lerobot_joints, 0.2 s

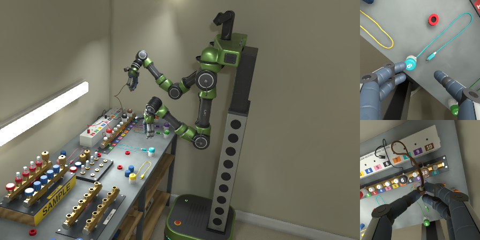R joints 1 38 95 44 -110 126, 655 -154 281, 8 4 -100, -25 -97 -6, 3, tips 0 -8 143, 12 14 147, -12 10 147. L joints 8 -9 136 34 -100 137, 401 203 143, 0 0 -100, 64 -77 0, 49, tips 0 34 145, 12 -32 146, -12 -33 146. Torso joints 627. Base. Camera -162 2007 1119, 18 -89 -41, -96 -24 10
{"right_j1.pos": 1.1, "right_j2.pos": 37.9, "right_j3.pos": 94.8, "right_j4.pos": 44.2, "right_j5.pos": -109.8, "right_j6.pos": 126.4, "right_grip.pos": 2, "right_thumb_x.pos": 0.0, "right_thumb_y.pos": -7.7, "right_thumb_z.pos": 143.0, "right_index_x.pos": 11.5, "right_index_y.pos": 14.1, "right_index_z.pos": 147.3, "right_middle_x.pos": -11.5, "right_middle_y.pos": 10.5, "right_middle_z.pos": 146.9, "left_j1.pos": 7.8, "left_j2.pos": -9.1, "left_j3.pos": 135.7, "left_j4.pos": 33.8, "left_j5.pos": -100.3, "left_j6.pos": 136.5, "left_grip.pos": 39, "left_thumb_x.pos": 0.0, "left_thumb_y.pos": 33.9, "left_thumb_z.pos": 145.3, "left_index_x.pos": 11.5, "left_index_y.pos": -32.4, "left_index_z.pos": 146.0, "left_middle_x.pos": -11.5, "left_middle_y.pos": -32.5, "left_middle_z.pos": 146.1, "t1.pos": 627.3, "forward.pos": 0.0, "left.pos": 0.0, "turn_left.pos": 0.0}

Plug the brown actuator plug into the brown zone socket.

{"right_j1.pos": 3.3, "right_j2.pos": 40.6, "right_j3.pos": 88.0, "right_j4.pos": 41.3, "right_j5.pos": -102.5, "right_j6.pos": 111.4, "right_grip.pos": 0, "right_thumb_x.pos": 0.0, "right_thumb_y.pos": 15.9, "right_thumb_z.pos": 130.0, "right_index_x.pos": 11.5, "right_index_y.pos": -18.4, "right_index_z.pos": 128.3, "right_middle_x.pos": -11.5, "right_middle_y.pos": -18.1, "right_middle_z.pos": 129.9, "left_j1.pos": 7.8, "left_j2.pos": -9.1, "left_j3.pos": 135.7, "left_j4.pos": 33.8, "left_j5.pos": -100.4, "left_j6.pos": 136.5, "left_grip.pos": 39, "left_thumb_x.pos": 0.0, "left_thumb_y.pos": 34.1, "left_thumb_z.pos": 145.3, "left_index_x.pos": 11.5, "left_index_y.pos": -32.6, "left_index_z.pos": 146.0, "left_middle_x.pos": -11.5, "left_middle_y.pos": -32.8, "left_middle_z.pos": 146.1, "t1.pos": 627.3, "forward.pos": 0.1, "left.pos": -0.1, "turn_left.pos": 0.0}
